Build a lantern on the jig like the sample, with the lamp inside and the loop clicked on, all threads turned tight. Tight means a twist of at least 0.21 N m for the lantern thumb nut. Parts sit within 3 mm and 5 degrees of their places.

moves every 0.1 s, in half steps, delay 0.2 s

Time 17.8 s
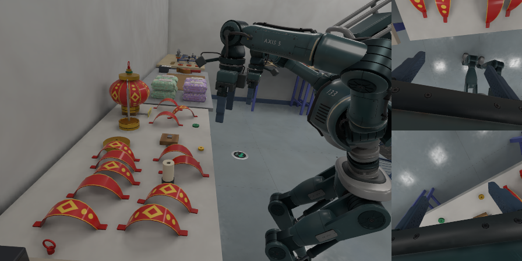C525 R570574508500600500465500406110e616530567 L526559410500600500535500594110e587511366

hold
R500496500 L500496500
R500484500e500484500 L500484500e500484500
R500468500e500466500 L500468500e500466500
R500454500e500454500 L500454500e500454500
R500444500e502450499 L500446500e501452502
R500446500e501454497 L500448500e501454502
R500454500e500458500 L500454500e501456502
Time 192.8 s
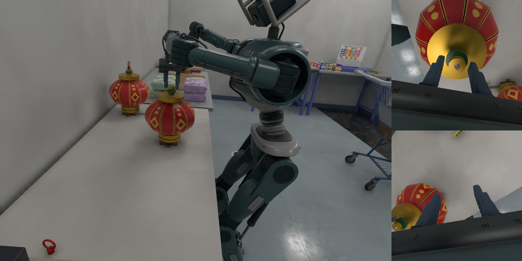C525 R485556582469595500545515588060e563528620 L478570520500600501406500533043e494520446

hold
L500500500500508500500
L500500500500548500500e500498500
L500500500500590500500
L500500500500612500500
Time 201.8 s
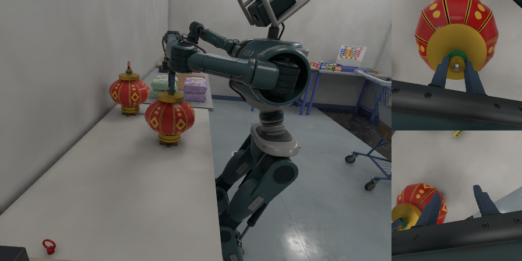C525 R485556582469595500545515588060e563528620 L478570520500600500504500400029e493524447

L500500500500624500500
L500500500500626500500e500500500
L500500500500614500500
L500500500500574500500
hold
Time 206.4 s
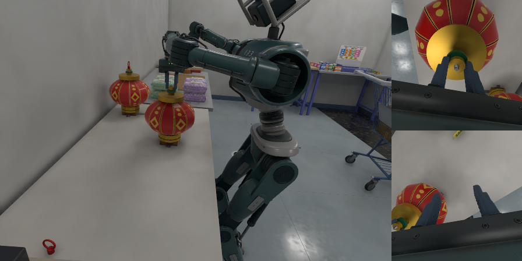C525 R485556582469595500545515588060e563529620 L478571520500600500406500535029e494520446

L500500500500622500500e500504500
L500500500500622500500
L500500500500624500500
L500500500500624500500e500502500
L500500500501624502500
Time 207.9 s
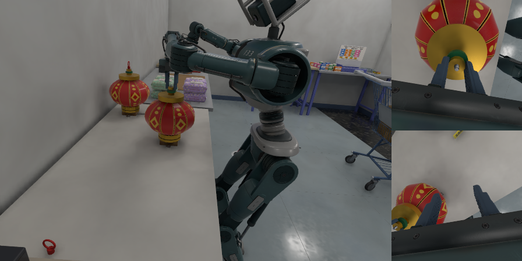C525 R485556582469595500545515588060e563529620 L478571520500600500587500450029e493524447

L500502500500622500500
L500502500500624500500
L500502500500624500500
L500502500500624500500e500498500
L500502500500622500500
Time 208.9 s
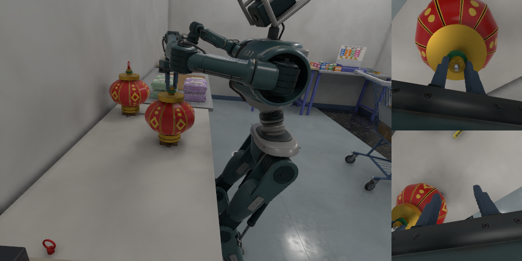C525 R485556582469595500545515588060e563529620 L478571520500600500410500456029e493525447

L500500500500500500500
hold
L500500500500500500510
L500500500500500500508
hold
hold
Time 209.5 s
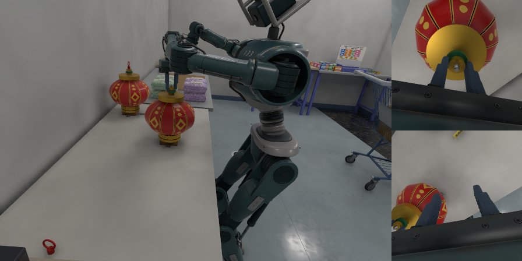C525 R485556582469595500545515588060e563529620 L478571520500600500408500461038e493525447

L500500500500492500500
L500500500500450500500e500494500
L500500500500406500500
L498500501500382500500
L500502500500378500500e500498500
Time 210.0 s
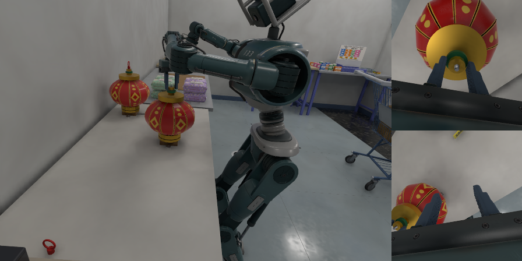C525 R485555582469595500545515588060e563528620 L478571520500600500419500441037e493525447

L500500500500376500500
L500500500500376500500
L500500500500376500500e501496497
L500500500500376500500
L500500500500376500500
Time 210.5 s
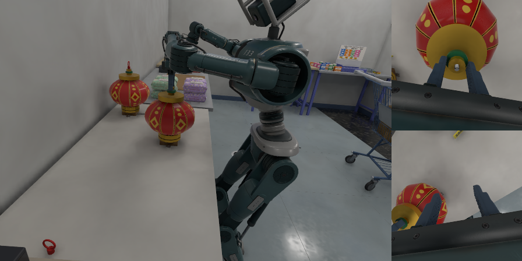C525 R485556582469595500545515588060e563528620 L478571520500600500515500401037e493524447

L500500500500378500500e501496497
L500500500500376500500
L500498500500378500500
L500500500500376500500e501496497
L500500500502376499500
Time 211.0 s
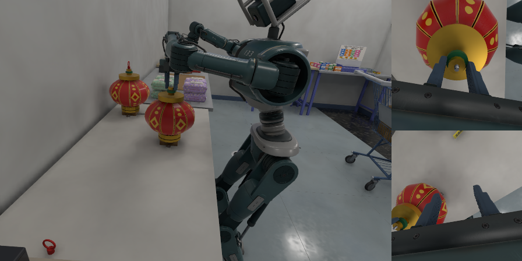C525 R485556582469595500545515588060e563529620 L478571520499600500595501470037e493524447

L499500498502378499500
L500500500499378498500e502494499
L500500500499378498500
L501500502500376500500
L500500500500376500500
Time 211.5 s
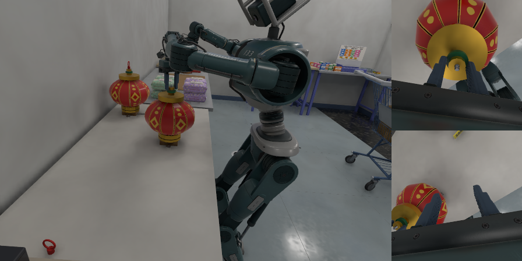C525 R485556582469595500545515588060e563529620 L478571520500600500561500579037e493522447

L500500500500378500500e501494497
L500500500500376500500
L500500500500376500500
L500500500500378500500e501496497
L500500500500376500500
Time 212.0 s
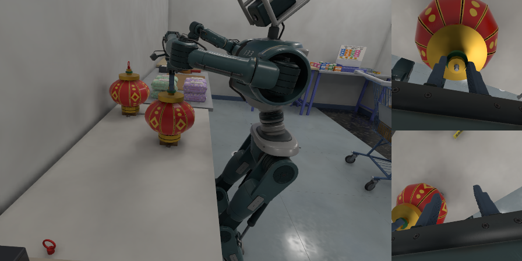C525 R485556582469595500545515588060e563528620 L478571520500600500467500594037e493522447

L500500500500376500500e502488499
L500500500500384500481
L500500500500426500500
L500500500500470500500
hold
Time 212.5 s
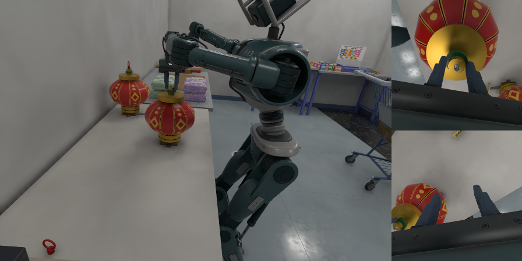C525 R485556582469595500545515588060e563529620 L478571520500600500402500518030e494520447

L500500500502508499500
L500500500502550499500
L500500500500596500500
L500500500500618500500e500502500
L500500500500622500500
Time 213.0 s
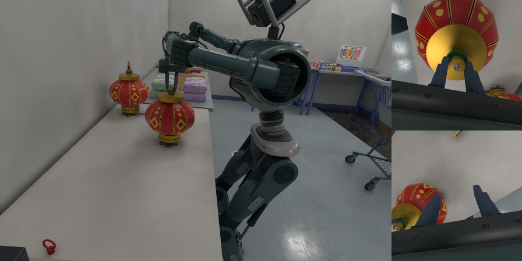C525 R485556582469595500545515588060e563529620 L478571520500600500410500544029e493521446

L500500500500624500500
L500500500500624500500
L500500500500624500500e500502500
L500500500500624500500
L500500500500624500500
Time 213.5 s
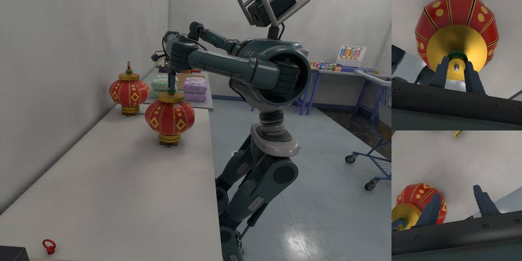C525 R485556582469595500545515588060e563529620 L478571520500600500499500600029e493522447

L500500500500624500500
L500500500500624500500e501498497
L500500500500622500500
L500500500500624500500
L500500500500624500500
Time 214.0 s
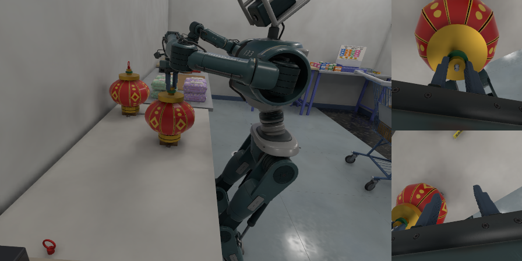C525 R485556582469595500545515588060e563529620 L478571520500600500583500555029e493523447

L500500500502626499500e499504498
L500500500502624499500
L500500500500624500500
L500500500500624500500e501500497
L500500500500622500500
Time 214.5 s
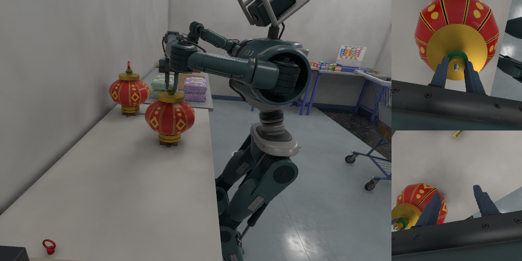C525 R485556582469595500545515588060e563528620 L478571520500600500580500440029e493525447

L500500500500622500500
L500500500500624500500e500500500
L500500500500626500500
L500500500500622500500
L500500500500622500500
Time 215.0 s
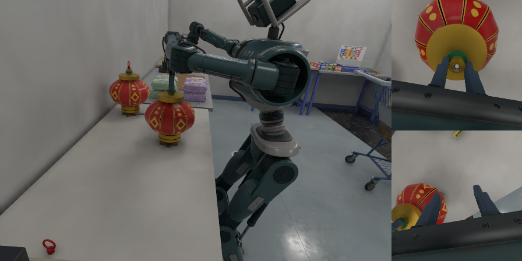C525 R485555582469595500545515588060e563528620 L478571520500600500493500400029e493525447

L500500500500624500500e500496500
L500500500500616500500
L500500500500574500500
L500500500500528500500
hold
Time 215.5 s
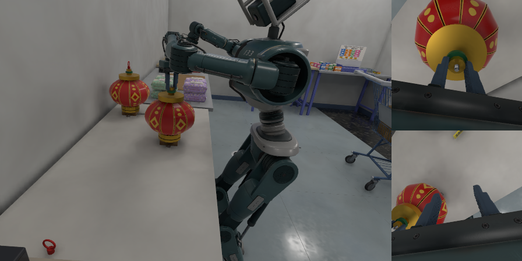C525 R485556582469595500545515588060e563528620 L478571520500600500410500456029e493525447

hold
L500500500500500500510
L500500500500500500508
hold
hold
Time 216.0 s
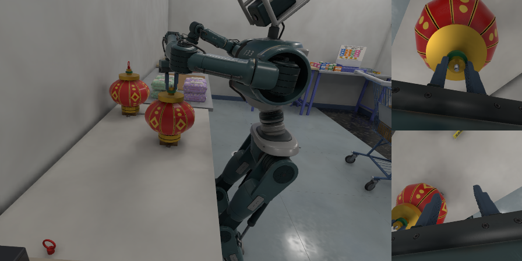C525 R485556582469595500545515588060e563528620 L478571520500600500408500461037e493525447

L500500500500492500500
L500500500500452500500
L500500500500408500500
L500500500500386500500e501494497
L500500500500382500500
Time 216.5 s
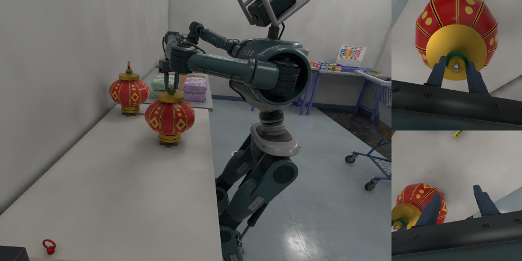C525 R485556582469595500545515588060e563528620 L478571520500600500426500433037e493525447

L499500498500380500500
L500500500500378500500
L500500500500380500500e500496500
L500500500500382500500
L500500500500382500500
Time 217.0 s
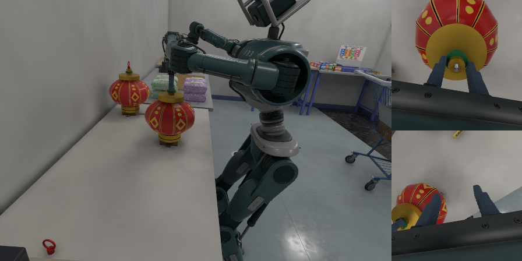C525 R485555582469595500545515588060e563528620 L478571520500600500523500403037e493525447

L500500500500380500500
L500500500500380500500e501494497
L500500500500380500500
L500500500500380500500
L500500500500380500500e501496497
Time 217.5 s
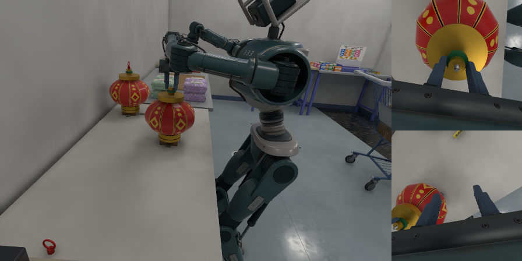C525 R485556582469595500545515588060e563528620 L478571520499600500599501484037e493524447

L500500500502380499500
L500498500500380500500
L500500500500380500500e501496497
L500500500500380500500
L500500500500380500500
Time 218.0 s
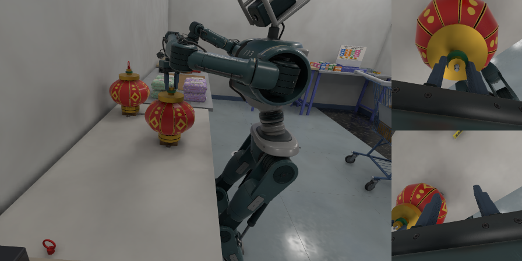C525 R485556582469595500545515588060e563528620 L478571520499600500569500572037e493523447

L500500500502380499500e500494500
L500500500502380499500
L500500500500380500500
L500500500499380498500
L500500500500388500481e501490502
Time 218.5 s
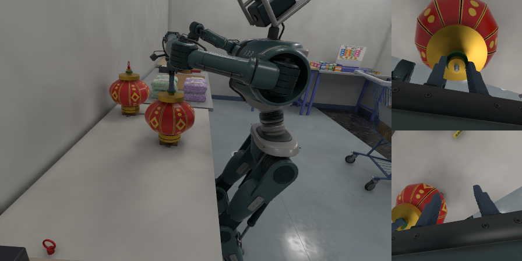C525 R485556582469595500545515588060e563529620 L478571520499600500460500591037e493522446

L500500500500428500500
L500498500500472500500
hold
L500500500500506500500
L500500500500546500500
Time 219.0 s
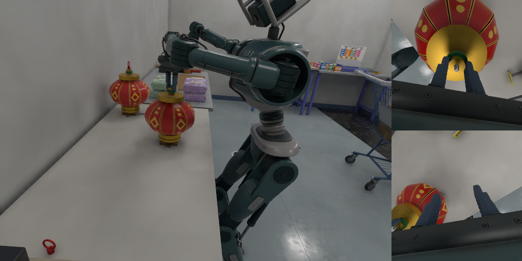C525 R485556582469595500545515588060e563529620 L478571520500600500425500566029e494521447

L500500500500588500500
L500500500500610500500
L500500500500616500500e499502503
L500500500500616500500
L500500500500616500500
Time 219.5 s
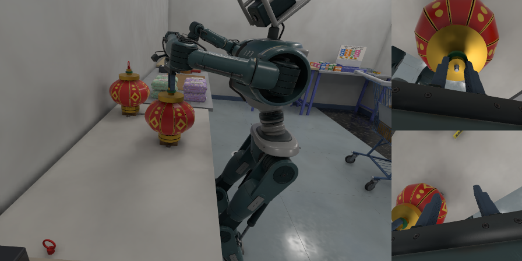C525 R485555582469595500545515588060e563529620 L478571520500600500488500599029e493522447

L500500500500616500500
L500500500500616500500e500500500
L500500500500616500500
L500500500500618500500
L500500500500616500500
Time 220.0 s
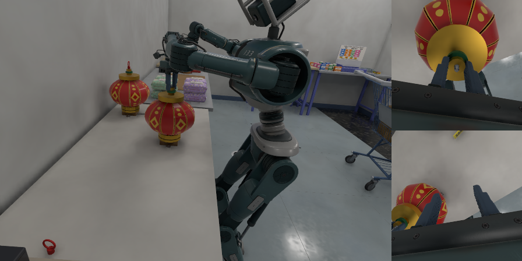C525 R485556582469595500545515588060e563528620 L478571520500600500586500551029e493523447

L500500500500614500500e501498497
L500500500500616500500
L500500500500616500500
L499500498500616500500
L497500499500618500500e500500500
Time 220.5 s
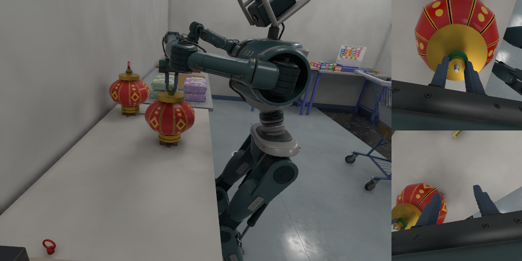C525 R485556582469595500545515588060e563529620 L478571520500600500593500463028e493524447

L498500501500620500500
L498500501501620502500
L501500502501622502500
L500500500500614500500e500498500
L501500502500574500500
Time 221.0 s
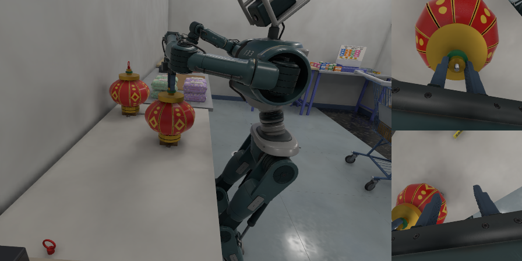C525 R485556582469595500545515588060e563528620 L478571520500600500515500401029e493525447

hold
hold
hold
L500500500500496500500
L500500500500490500500
L500500500500490500500
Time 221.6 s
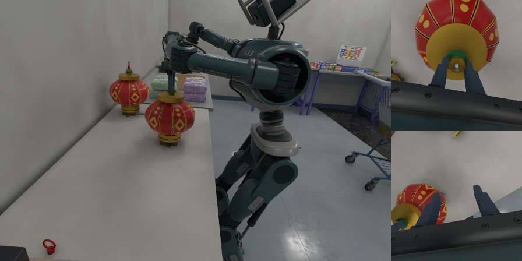C525 R485556582469595500545515588060e563528620 L478571520500600500484500401029e493525447

hold
hold
L500500500500502500500
L500500500500504500500
hold
hold
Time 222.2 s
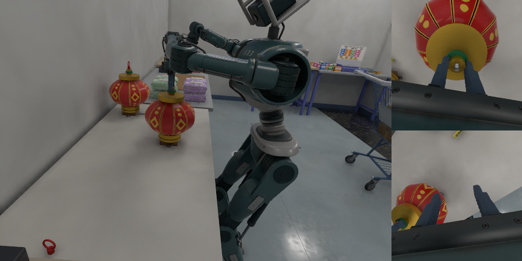C525 R485556582469595500545515588060e563528620 L478571520499600500487500401029e493525447

L500500500500502500518
hold
hold
hold
L500498500
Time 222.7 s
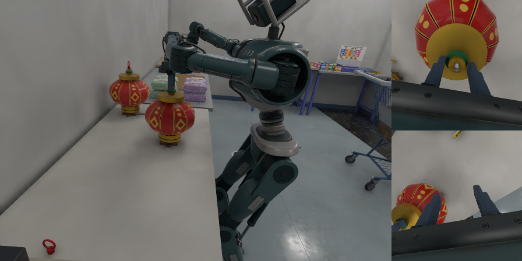C525 R485556582469595500545515588060e563528620 L478571520499600500486500401047e493525447

L499478498
L498460497500496500500
L491466484501488502500
L482486471503480505500
L473510456504468507500
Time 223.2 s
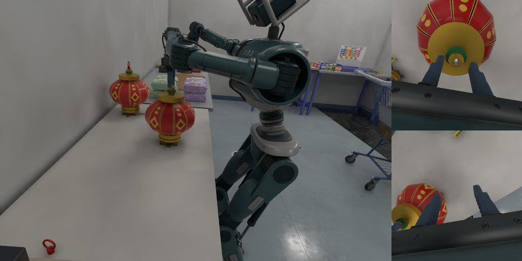C525 R485556582469595500545515588060e563528620 L477565518499600500492500400047e493522446

L466528443505458509500e489510435
L456544422508446509500e489520415
L447550406510438513486e493526398
L445554393512434514500e501528392
Re500500500 L448552392512434514500
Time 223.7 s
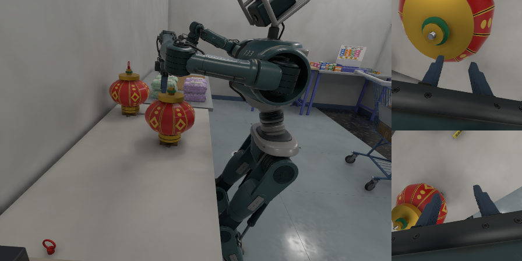C525 R485556582469595500545515588060e563528620 L467573502490599504530507405042e491526427

L452550387513436511500
L457546387513440511500
L462546393513446511500
L467538404512454509500
L476528424508466507500
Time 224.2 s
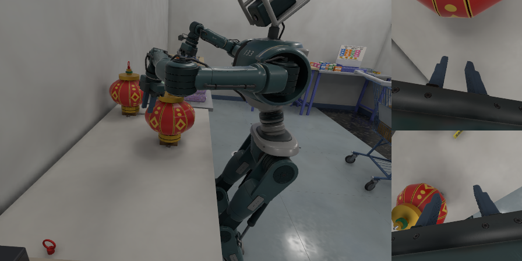C525 R485556582469595500545515588060e563528620 L455587470475597507576524440033e496533399

L482522439508472507500
L479524434511470508500
L473532412514462508500
L469538391517454509500
L467540383519450510500
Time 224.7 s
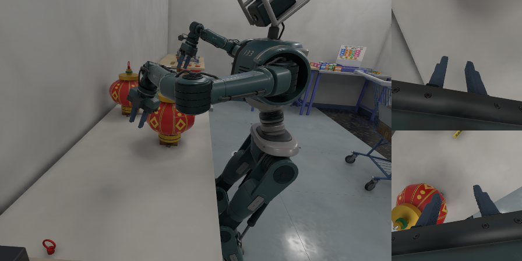C525 R485556582469595500545515588060e563528620 L449594453467594507588533465033e505539383

L467540381522450511500
L466540379524452510500
L466538379525452511500
L469536384525452511500e554504458
L477530405521460509500e542500469
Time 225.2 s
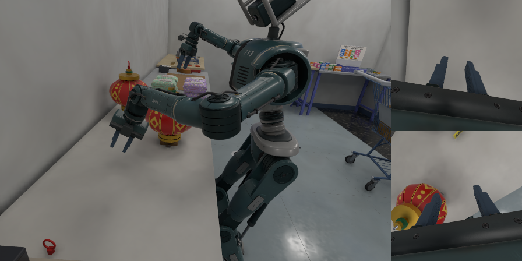C525 R485556582469595500545515588060e563528620 L441604422455589509589543514033e521545368

L480522424520470507500e530506481
L482520435517474506500
L484522431517472506500
L480526412525462509500
L478532391534452511500
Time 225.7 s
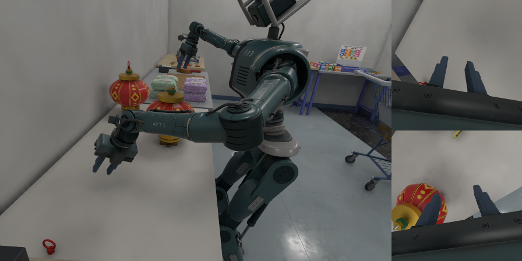C525 R485556582469595500545515588060e563529620 L435611400447584510577543547033e530546362

L480536378541446511500
L483536376545444511500
L487534383546444513500
L491528395546448513500
L495522418536458512500
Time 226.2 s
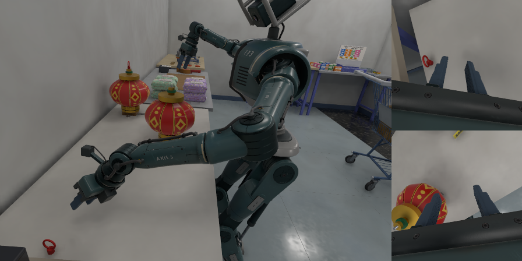C525 R485556582469595500545515588060e563529620 L431620370434574510540523589033e537550360

L494518444527470508500
L483524466519480505500
L476528477514486504500
L482522489508492502500
L494508497
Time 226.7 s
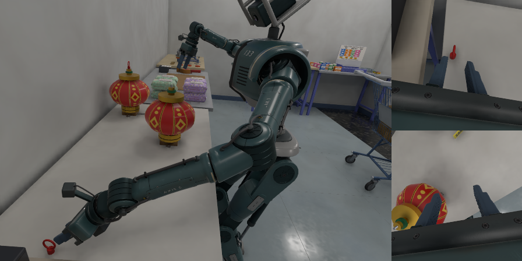C525 R485556582469595500545515588060e563529620 L427627355426567509513502599033e535558363

hold
hold
L487512501
L473524501499500498500
L469528506
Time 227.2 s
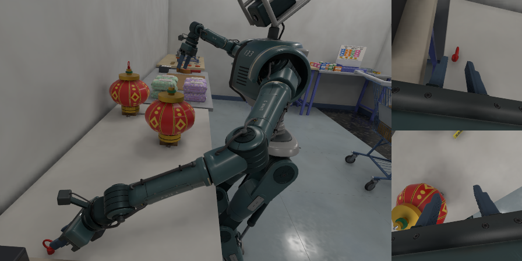C525 R485556582469595500545515588060e563529620 L426628355426567508512501599033e534560365

L472524504
L474522503
L474522503
L483514503
hold
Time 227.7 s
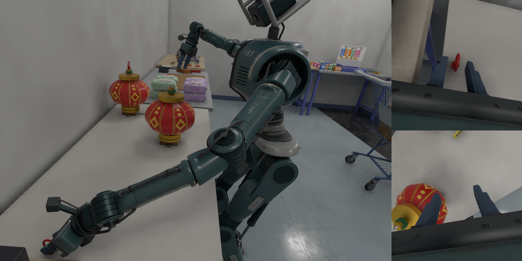C525 R485556582469595500545515588060e563529620 L418634356427567508513502599033e523566376

hold
L500500500498500501467
hold
L500502500500500500500
L502500499
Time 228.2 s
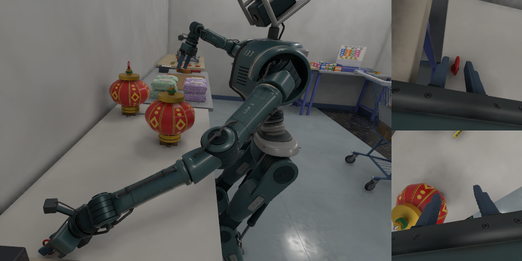C525 R485556582469595500545515588060e563529620 L417635356426567508513502599020e522567377

hold
hold
hold
hold
L500474500
L499448503e522462458
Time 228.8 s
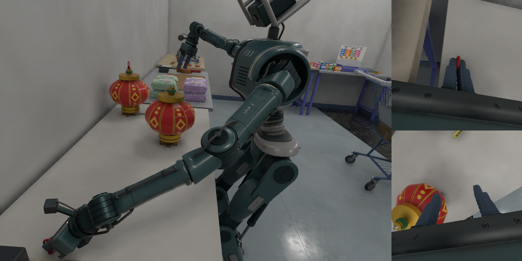C525 R485556582469595500545515588060e563529620 L418635356427567508513502599004e522567377

L508436518499504498500
L514442538501510497500
L521458550500514496500
L522470559500516496500
L530472582499520494500
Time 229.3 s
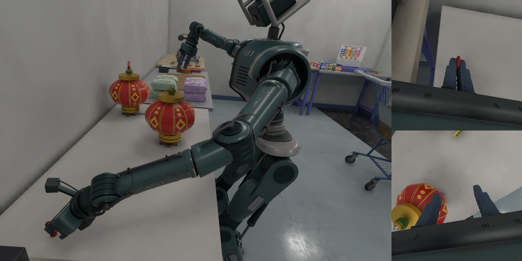C525 R485556582469595500545515588060e563529620 L420621362428568512518502598004e529556366

L539462606498526492500
L544456620498530492500e521460477
L545454624498532492500
L545452624499532494500
L543452621499532494500
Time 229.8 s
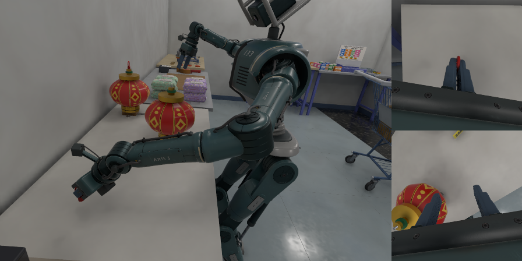C525 R485556582469595500545515588060e563529620 L430612389437573526540502592004e535548360

L536456604500526496500
L526464584500522496500
L521470571499520498500
L522470568499518498500
L527462586501522497500e482488508
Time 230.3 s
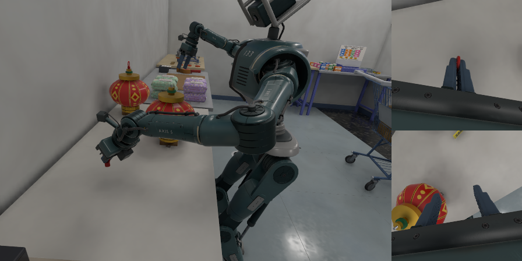C525 R485556582469595500545515588060e563529620 L438601414447576538559501580004e534545360

L534452605501528497500
L539446618501530497500
L541444622501532497500
L542444619502532499500
L540446613504530500500e452490534
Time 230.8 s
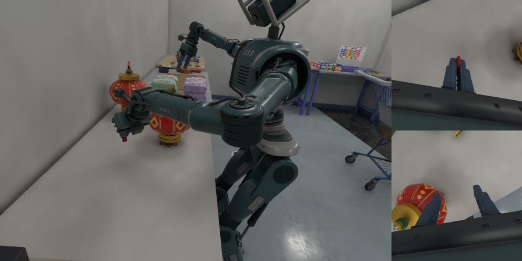C525 R485556582469595500545515588060e563528620 L447589441459576550577499564004e526543364

L535456595504524500500
L525464573502520499500
L523468565503518501500
L524468567503518501500
L533458587505522502500
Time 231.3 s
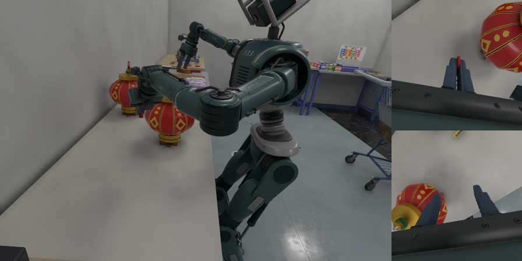C525 R485556582469595500545515588060e563528620 L456577466472575560589498545004e516541371

L539448606505526502500
L545444617505530502500e442482569
L545444617506530503500e446478572
L548444618506530503500
L550444617507530505500
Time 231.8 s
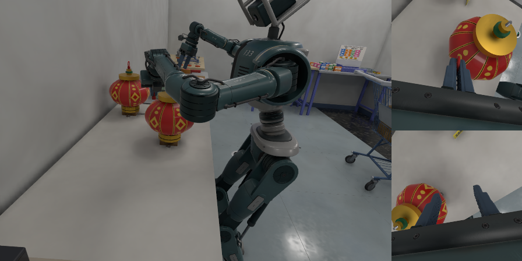C525 R485556582469595500545515588060e563528620 L467564495486572568598498521004e503538386

L545450605507526505500
L540456592506522503500
L532470569505518502500
L523486549505514502500
L513510532e495504519
